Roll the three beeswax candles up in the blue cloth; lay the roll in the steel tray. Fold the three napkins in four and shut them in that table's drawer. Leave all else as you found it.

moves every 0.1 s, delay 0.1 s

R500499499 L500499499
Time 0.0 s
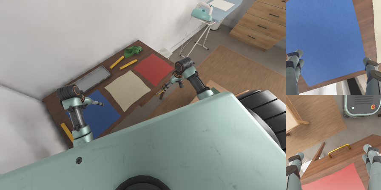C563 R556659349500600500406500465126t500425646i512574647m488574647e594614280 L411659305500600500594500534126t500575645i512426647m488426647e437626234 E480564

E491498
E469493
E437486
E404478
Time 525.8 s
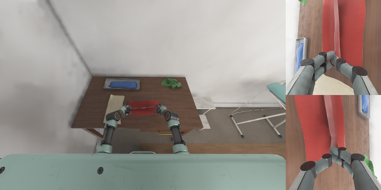C554 R536693349476572565500433574000t500501643i512500645m488507646e555629235 L472693348533570564500567426000t500503645i512496647m488495647e455630235 E500555

R502510491 L502508491500499501500
R502509492 L502508491
R502508492 L502507493500500500500
R502508493 L502507494
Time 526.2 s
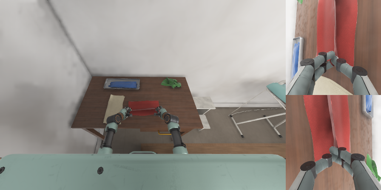C554 R536696347476572565500433574000t500501643i512500645m488507646e555629233 L472696345532570564500567426000t500503645i512496647m488495647e456629232 E500555

R501507494 L502506494
hold
R501502498
L501501499
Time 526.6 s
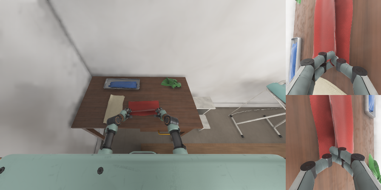C554 R536697345476572565500433574000t500501643i512500645m488507646e556629232 L472697344532570564500567426000t500503645i512496647m488495647e456629232 E500555

hold
hold
R502502497500500499500 L501501498
R502503495 L501503496
R501504493 L502504494
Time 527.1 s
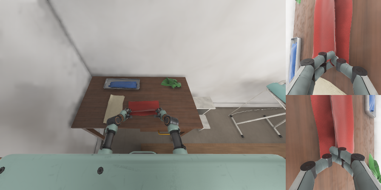C554 R536698344476572565500433574000t500501643i512500645m488507646e555629231 L472698343532570564500567426000t500503645i512496647m488495647e455629231 E500555

R501505492 L502504494
R502505492 L501503494
R502505493 L501504495499500501500
R502504494 L501503496
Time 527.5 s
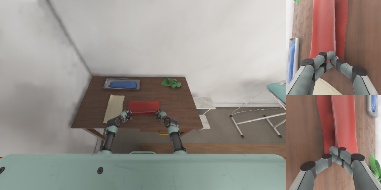C554 R536699341476572565500433574000t500501643i512500645m488507646e555629229 L472699341532571563500567425000t500503645i512496647m488495647e456629230 E500555

R501504494 L501503496
R501503496
hold
hold
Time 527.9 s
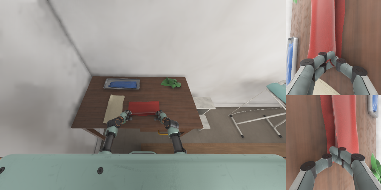C554 R536700340476572565500433574000t500501643i512500645m488507646e555629228 L472700340532571563500566425000t500503645i512496647m488495647e456629230 E500555

hold
R502502499499499502500 L502500500501501499500
R502502499499498503500t500505496i500495497m500492496 L502500500501501498500t500490494i500510495m500509495
R502501498t500491501i500508500m500503499 L501499499501501498500t500504499i500497499m500496499
R502499497t500490502i500508501m500502500 L501498497t500505500m500497500
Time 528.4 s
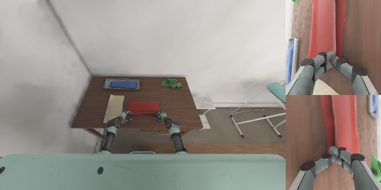C554 R536700340473572564500434575000t500499642i512501644m488507645e557629229 L472700340534569563501567426000t500505644i512495646m488494646e454629229 E500555

R501498496t500481503i500516502m500512501 L501497495t500514501i500488500m500488501
R501498494t500473503i500520502m500519501 L502497494t500522501i500480500m500481500
R501497493t500479502i500517502m500516501 L502497493t500517500i500484500m500485500
R501497493t500492500m500508500 L502496493t500508500i500491500m500492500
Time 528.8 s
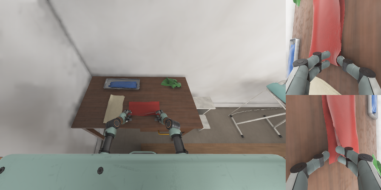C554 R536698338474572564500434575028t500475645i512518646m488522647e557629226 L472698338534569563500567426027t500523646i512479646m488479646e455629227 E500555

R501497492m500501500 L502496492
R501497491t500502500i500502500 L501496490
R501494489 L501494489
R501492488t500501500 L502491488
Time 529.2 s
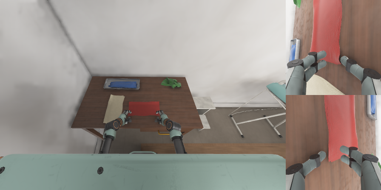C554 R536696334474572564500434575031t500475645i512523647m488523646e556628222 L472696335534569563500567426030t500524646i512477646m488477647e455628223 E500555

R502491491 L502490490
R502492493 L502491493
R501491495 L502491495
R501492495 L501491496
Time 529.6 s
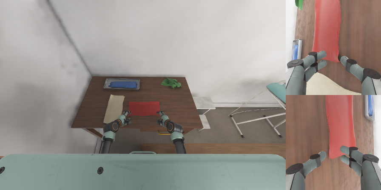C554 R536692331474572564500434575030t500475645i512523647m488523646e555627218 L472691332534569563500567426030t500524646i512477646m488477647e456627219 E500555

R501496497 L501495497
hold
hold
hold
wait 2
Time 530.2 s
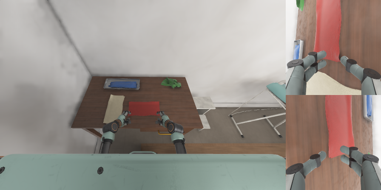C554 R536690330474572564500434575030t500475645i512523647m488523646e555626217 L472690331534569563500567426030t500524646i512477646m488477647e456627218 E500555

hold
R500501500
hold
R501502499
hold
R502501499 L501500500t500504500i500496500m500495500
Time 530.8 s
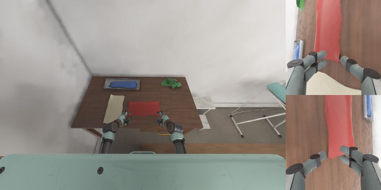C554 R536690331474572564500434575030t500475645i512523647m488523646e555626217 L472690331534569563500567426030t500524646i512477646m488477647e456627218 E500555

R503499501 L499499503498497500500t500513500i500487500m500487500
R505497503499501499500 L496498507496494500500t500520500i500480500m500479500
R507496504498501499500 L493497510495492499500t500525500i500475500m500475500
R507496504497501499500 L491497512494491499500t500526500i500473500m500473500
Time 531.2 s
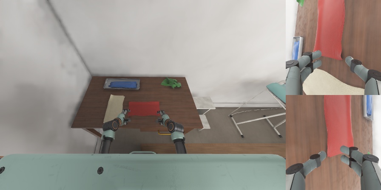C554 R538688332475574563500435576030t500475645i512523647m488523646e555627218 L469689335529573562508562422076t500547646i512454647m488454647e457627220 E500555

R508495505497501498500 L490497513493490499500t500528500i500474500m500476500
R508493506497501498500 L490497513493489499500t500521500i500480500m500476499
R509493506497501498500 L490496513493488499500i500487500
R510492506497501498500 L490495513492488499500t500507499i500491499
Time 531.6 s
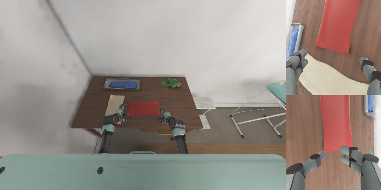C554 R541685335479578559499439579030t500475645i512523647m488523646e556628221 L463687341520579558523553419126t500572646i512429647m488427646e456629227 E500555

R511491506496501498500 L490496513491487499500t500504499
R511491506496502498500 L490496512491486499500i500498500
R511491506496502497500 L490496512491486499500
R511490506496501497500 L490497512491486499500
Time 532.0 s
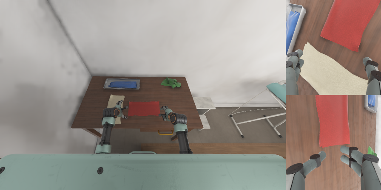C554 R545681337483582555499444583030t500475645i512523647m488523646e558629226 L458685346512586550539542419126t500575645i512426646m488426646e456630237 E500555

R511490507496501498500 L492498511490486499500
R512490507496502497500 L493498510490485498500
R512489506496502497500 L495498509490485498500
R511489506495502498500 L496499508490485499500
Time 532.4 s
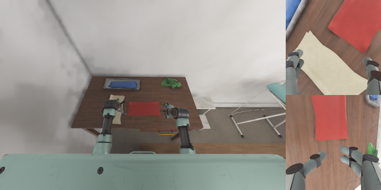C554 R549676340487586550499449586030t500475645i512523647m488523646e560630231 L454685350505592539558529424126t500576645i512426647m488426646e455629248 E500555

R511489506495501498500 L497500507491485499500
R511489506496501497500 L499500507491485498500
R512489506496502497500 L500500507491486498500
R512489506496502498500 L501500506491486499500
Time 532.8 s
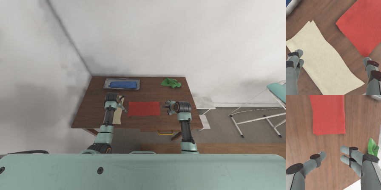C554 R554670343492589544499456590030t500475645i512523647m488523646e562630238 L453684353500597525575517436126t500576645i512426647m488426646e456627259 E500555

R511490505497501498500 L503501505491487499500
R510491504497501498500 L504501505491488499500
R510491504496501498500 L505500504492488499500
R509491504497501498500 L505500503493489499500
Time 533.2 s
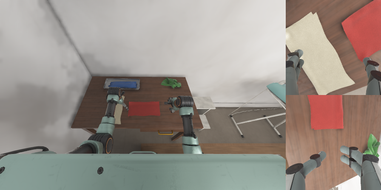C554 R558666345495592539499461592030t500475645i512523647m488523646e565630244 L454685356498599512586508450126t500576645i512426647m488426646e456623269 E500555

R509492504497501498500 L505501503493490499500
R509492503497501498500 L505500503494491499500
R508494502498501498500 L505500503495492499500
R506495502499501499500 L505500502496493499500
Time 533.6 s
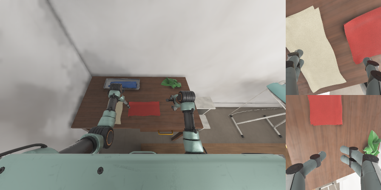C555 R561662346499594535500465594030t500475645i512523647m488523646e566629249 L455685357498600502593502463126t500576645i512426647m488426646e456620276 E500555

hold
R503500500 L502500499
R502501499500500500500 L502500498500500500500
R502501499
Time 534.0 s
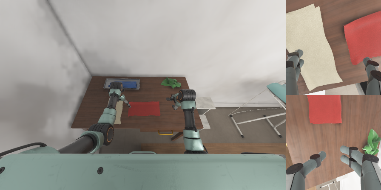C555 R561661347500594535500465594030t500475645i512523647m488523646e566629250 L456684357499600500594501466126t500576645i512426647m488426646e456619278 E500555

B500499500
B500491500
B500477500
L504500499 B500462500
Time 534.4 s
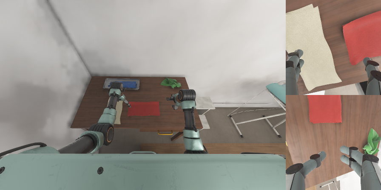C554 R563660347500594535500465594030t500475645i512523647m488523646e569629250 L457685357500600500594500466126t500576645i512426647m488426646e459619278 E500555

B500450500
B500446500
B500447500
B500455500
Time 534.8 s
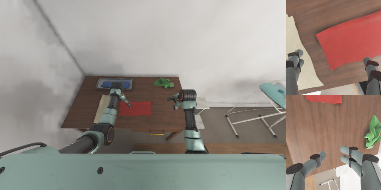C555 R561661347499594535500465594030t500475645i512523647m488523646e565629250 L456684357499600500594501466126t500576645i512426647m488426646e455619278 E500555

B500469500
B500480499
hold
hold
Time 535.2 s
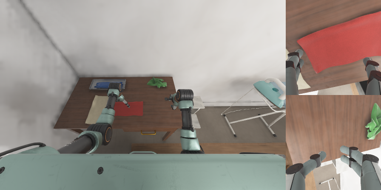C555 R554662347498594535500465594030t500475645i512523647m488523646e551630250 L448685357498600500594502466126t500576645i512426647m488426646e444620278 E500555

hold
hold
hold
hold
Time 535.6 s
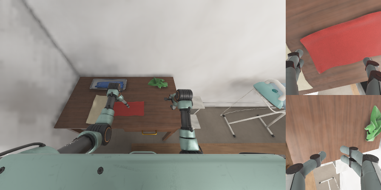C554 R556661347500594535500465594030t500475645i512523647m488523646e556630250 L450685357499600500594501466126t500576645i512426647m488426646e448620278 E500555

hold
hold
hold
L499501499
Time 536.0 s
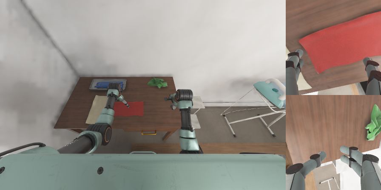C555 R556662347499594535500465594030t500475645i512523647m488523646e555630250 L450685357499600500594501466126t500576645i512426647m488426646e448620278 E500555

L503505499
L507509499
L509512499
L510514500
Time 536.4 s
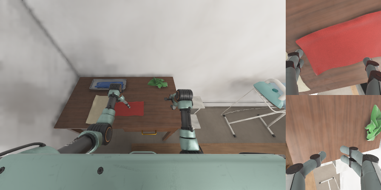C555 R556662347499594535500465594030t500475645i512523647m488523646e555630250 L452688357499600500594501466126t500576645i512426647m488426646e449619278 E500555

L510515499
L510515499
L511516499
L511516499
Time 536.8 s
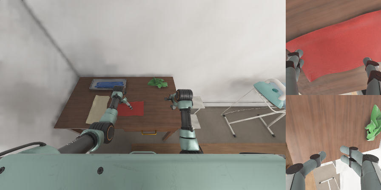C555 R556662347499594535500465594030t500475645i512523647m488523646e555630250 L457695357499600500594501466126t500576645i512426647m488426646e451618280 E500555

L510515499
L509514500
L508512499
L507509499500500499500
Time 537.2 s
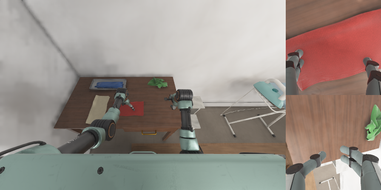C555 R556662347499594535500465594030t500475645i512523647m488523646e555630250 L461701357499600500594501466126t500576645i512426647m488426646e453616283 E500555

L504505499
hold
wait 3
L499501500
L498501500
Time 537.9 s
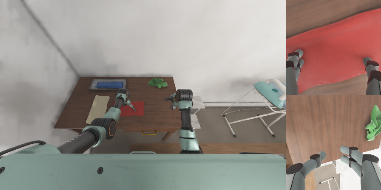C555 R556662347499594535500465594030t500475645i512523647m488523646e555630250 L462702357500600500594500466126t500576645i512426647m488426646e453615284 E500555

L498501500
hold
hold
hold
L500501499
